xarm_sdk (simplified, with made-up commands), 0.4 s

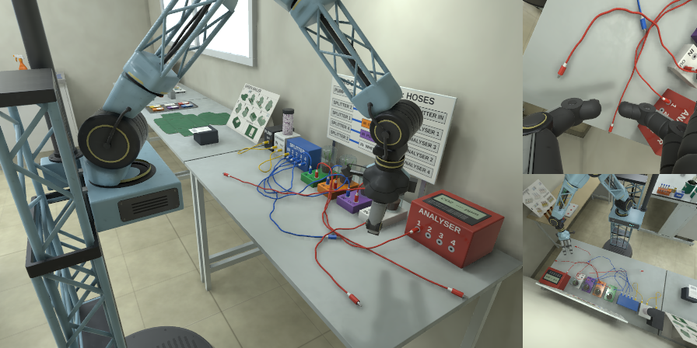R 589 -384 191, 17 13 -98, 85 49 21, 22, tips 0 -24 158, 30 125 157, 0 22 160, -30 125 157. Base. Camera -23 -839 659, 46 78 -43, 86 -51 0
arm.set_servo_cartesian([588.5, -384.1, 191.1, 167.9, -1.4, 120.5])
arm.set_gripper_position(123)
arm.move_thumb(0.0, -23.8, 158.1)
arm.move_index(30.3, 124.7, 157.0)
arm.move_middle(0.0, 21.5, 160.2)
arm.move_ring(-30.3, 125.0, 156.7)
base.move(0.0, 0.0, 0.0)

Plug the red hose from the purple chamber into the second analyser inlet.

arm.set_servo_cartesian([506.9, -409.0, 139.9, 172.9, 0.8, 92.5])
arm.set_gripper_position(122)
arm.move_thumb(0.0, -23.9, 158.0)
arm.move_index(30.3, 124.7, 157.1)
arm.move_middle(0.0, 22.0, 160.2)
arm.move_ring(-30.3, 124.7, 156.1)
base.move(0.1, 0.0, 0.0)
